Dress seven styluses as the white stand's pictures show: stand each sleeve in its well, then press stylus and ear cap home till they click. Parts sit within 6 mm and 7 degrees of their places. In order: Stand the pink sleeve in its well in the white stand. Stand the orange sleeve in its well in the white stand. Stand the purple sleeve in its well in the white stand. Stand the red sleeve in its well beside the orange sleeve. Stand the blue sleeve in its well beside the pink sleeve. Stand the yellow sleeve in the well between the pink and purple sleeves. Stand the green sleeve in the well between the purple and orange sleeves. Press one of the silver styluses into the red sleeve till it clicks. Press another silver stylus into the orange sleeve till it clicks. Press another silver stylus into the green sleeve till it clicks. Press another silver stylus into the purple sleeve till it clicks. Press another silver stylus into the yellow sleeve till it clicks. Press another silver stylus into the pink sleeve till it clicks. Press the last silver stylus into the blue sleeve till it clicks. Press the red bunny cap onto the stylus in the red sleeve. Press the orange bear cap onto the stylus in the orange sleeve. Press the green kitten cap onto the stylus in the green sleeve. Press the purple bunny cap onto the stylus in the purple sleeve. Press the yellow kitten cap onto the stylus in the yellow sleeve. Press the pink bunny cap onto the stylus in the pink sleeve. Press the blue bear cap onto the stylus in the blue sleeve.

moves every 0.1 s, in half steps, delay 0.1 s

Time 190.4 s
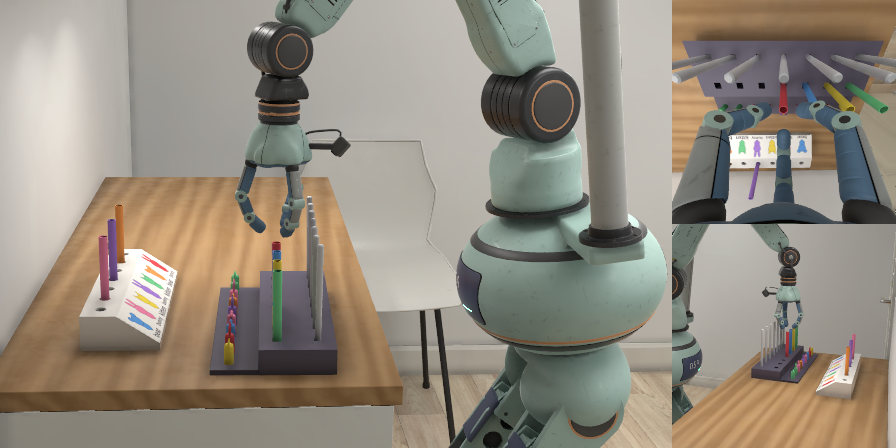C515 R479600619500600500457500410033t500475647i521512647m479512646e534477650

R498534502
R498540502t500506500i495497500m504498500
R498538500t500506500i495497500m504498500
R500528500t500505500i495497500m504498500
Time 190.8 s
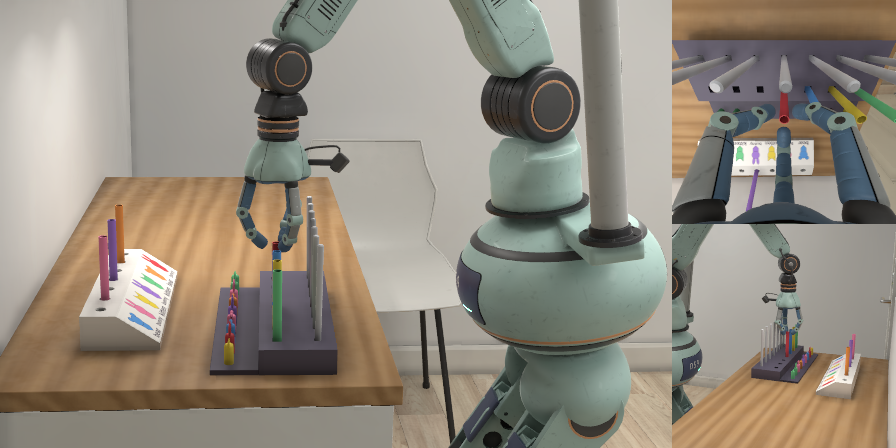C515 R479608619500600500457500410022t500482647i516509647m483510646e529480648

R500514500t500505500i495497500m504498500
R500506500t500505500i495497500m504498500
Rt500505500i495497500m504498500
Rt500505500i495497500m504498500
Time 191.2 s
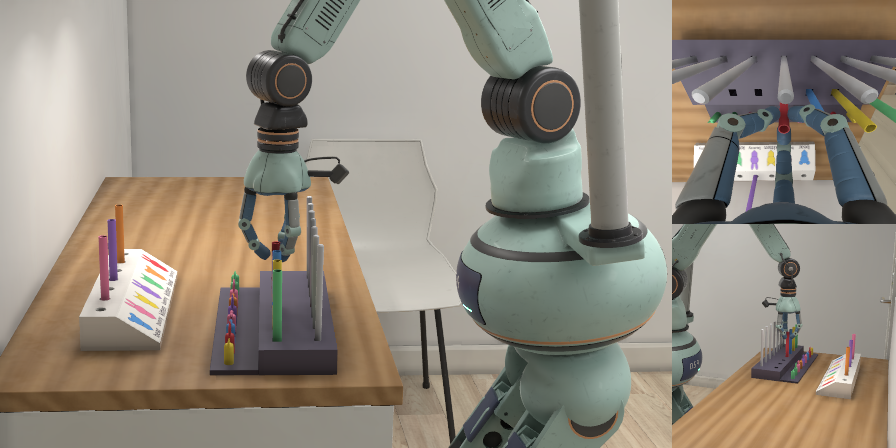C515 R479610619500600500457500410011t500488647i511506647m487508647e528481647

R500498500t500506500i495497500m504497500
R500488500t500504497i494497496m505497497
R500474500t500507495i489494492m510494493
R500456500t500510493i485492489m515491490
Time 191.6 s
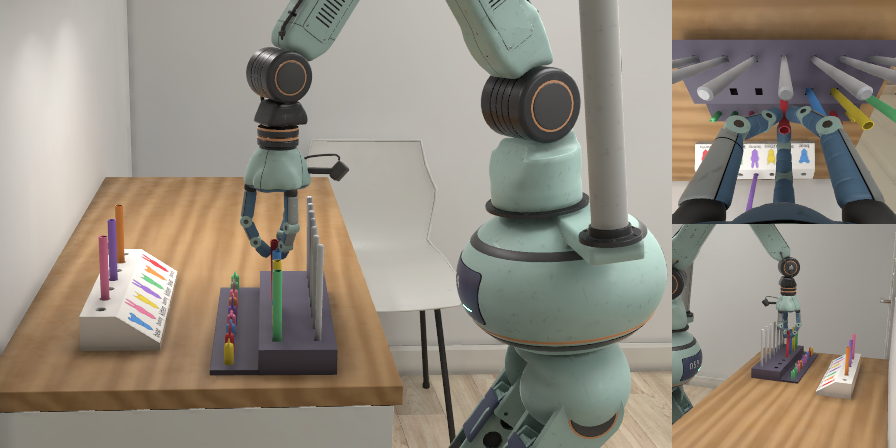C515 R479607619500600500457500410007t500490647i509505647m488507647e530480648

R498442502i487493491m514492491
R484432512i488494493m513493493
R466432527
R442454545m513493493
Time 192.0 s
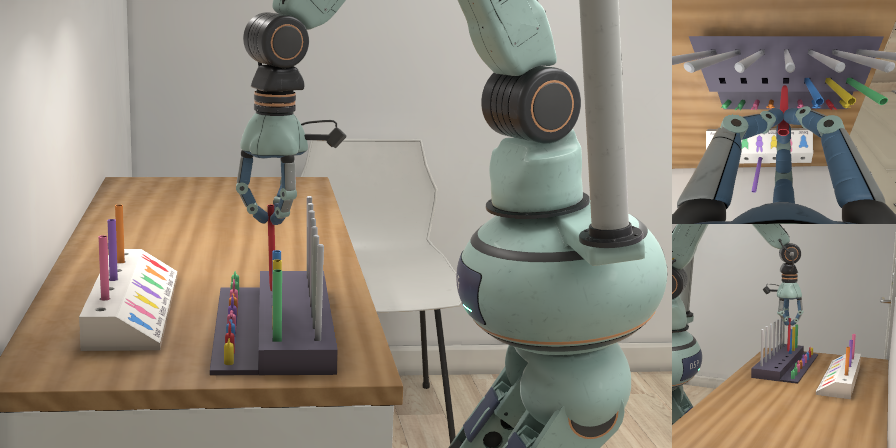C515 R475593622500600500457499410005t500491646i508504645m489506646e536476653

R424478558
R414492563502500500500
R415494565
R416492563
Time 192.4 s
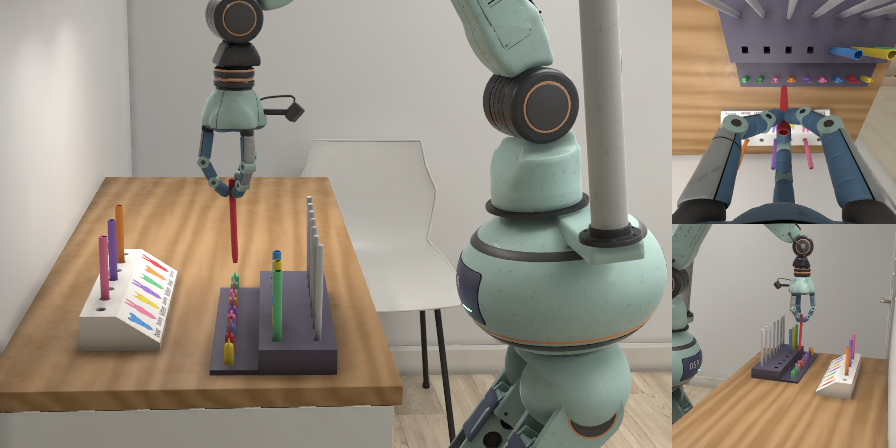C515 R457589635500600500457500410005t500491646i508504646m489506646e528480656

R416492563
R416494563
R416494563502498500500
R416492563
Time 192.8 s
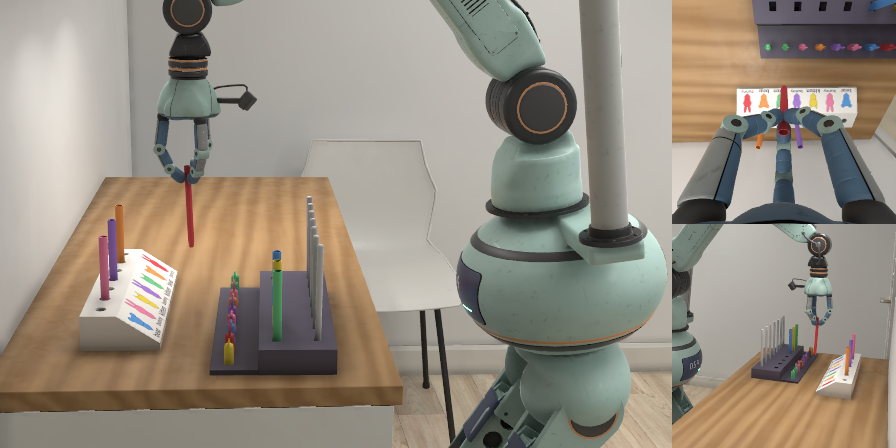C515 R439588649501600500457500410005t500491646i508504646m489506646e516487659

R415492565
R418492562500500502500
R420494560
R431502553
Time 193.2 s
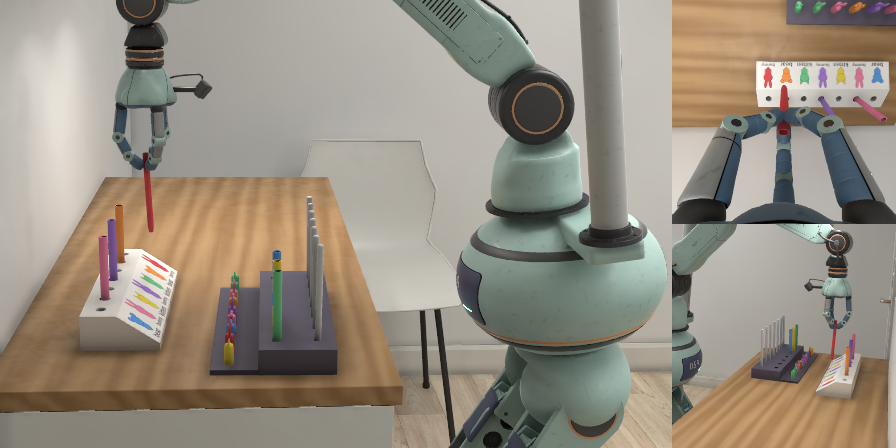C515 R420586663501600500458500409005t500491646i508504646m489506646e503500665

R447512540
R469518523i488496493m513493492
R487518510
R496510503
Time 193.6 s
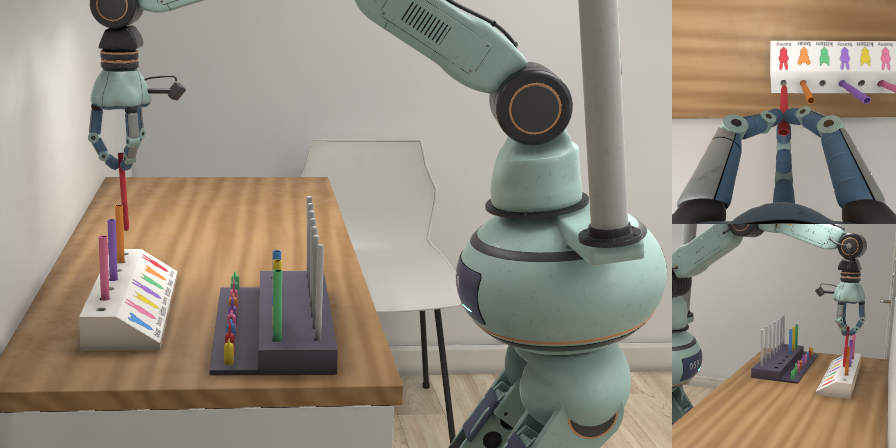C515 R412589669501600500458500409005t500491645i508504646m489506646e497508667

R500504500
hold
hold
hold
R502512500501500504500
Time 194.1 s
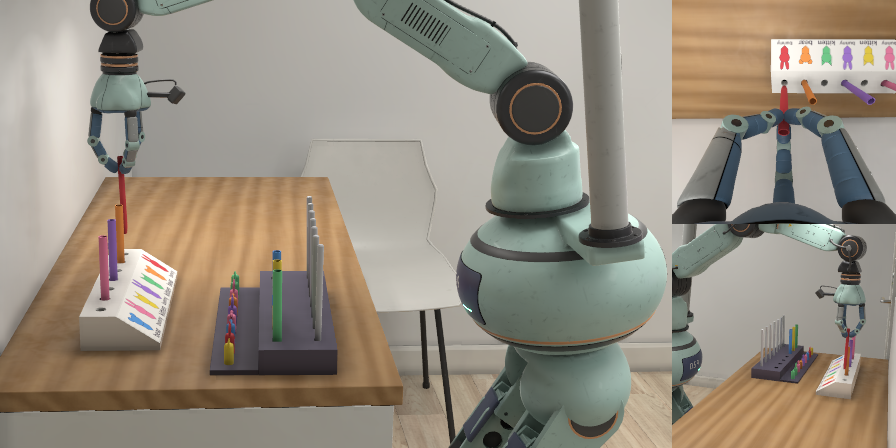C515 R412590669500600500458500409005t500491645i508504646m489506646e497508667

R504526499499500506500
R504536499
R502538502
R500536500
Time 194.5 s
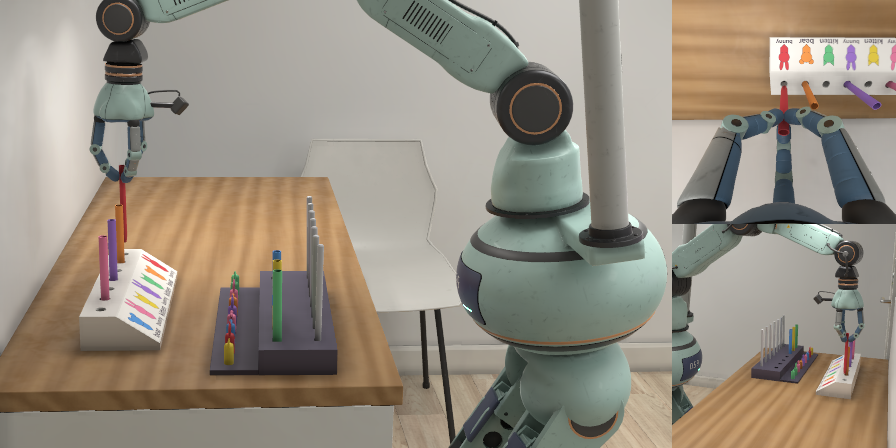C515 R413596669498600500458499409005t500491645i508504646m489506646e497508667

R500530500
R500532500
R500538500
R500534500
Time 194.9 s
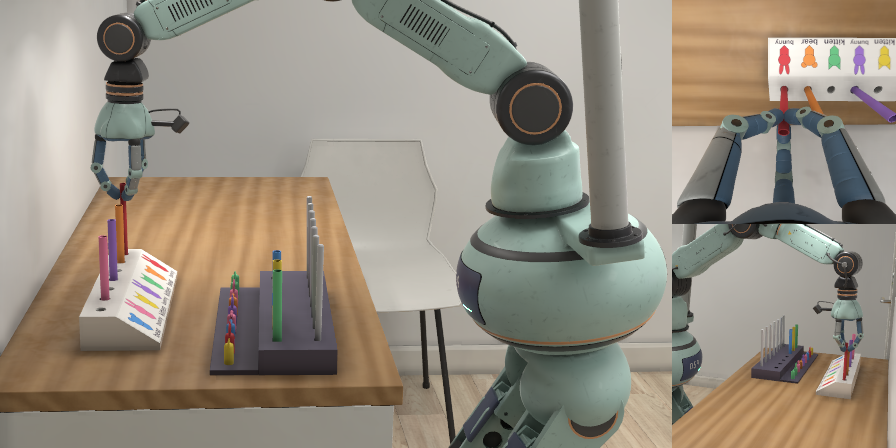C515 R413603669498600500458499409005t500491645i508504646m489506646e496510667

R500524500
R500512500
hold
hold
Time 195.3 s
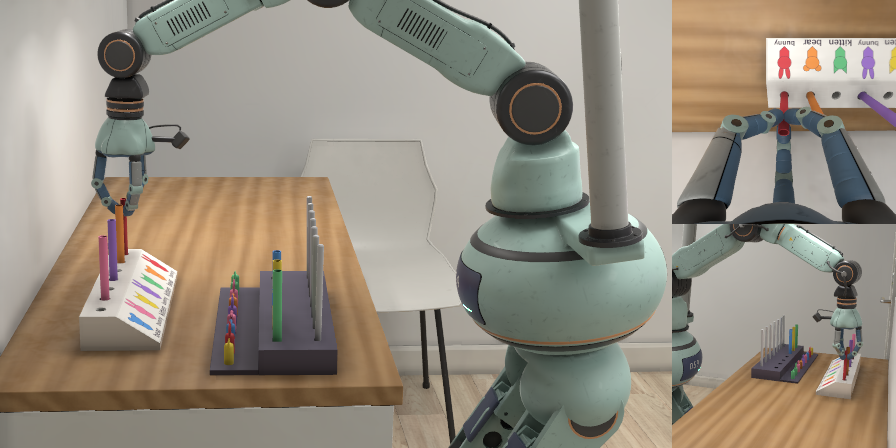C515 R413607669498600500458499409004t500491645i508504645m489506646e495511667

Rt500504498i494498497m507496496
R500500500t500499500i499500500m501500500
Rt500498500i502501500m498501500
Rt500496500i503502500m497502500
Rt500489500i511506500m491505500
Rt500487500i514508500m488507500
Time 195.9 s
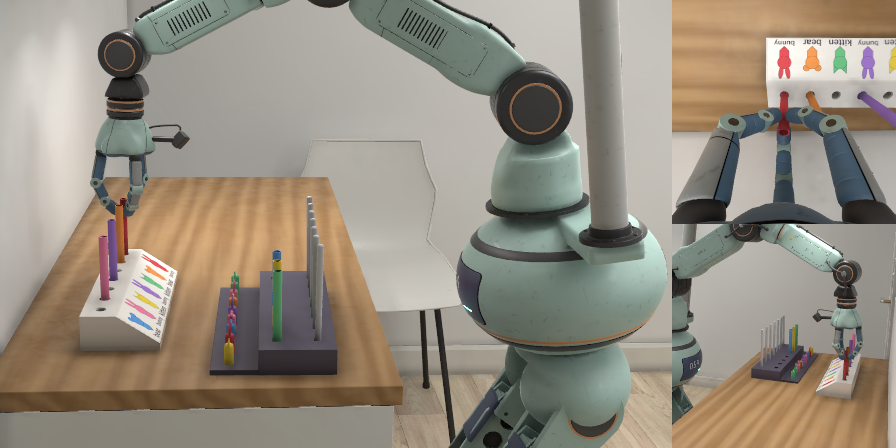C515 R413607669498600500458499409011t500488646i510506646m486508646e495511667

Rt500490501i510506501m492505501
Rm498502501
hold
hold
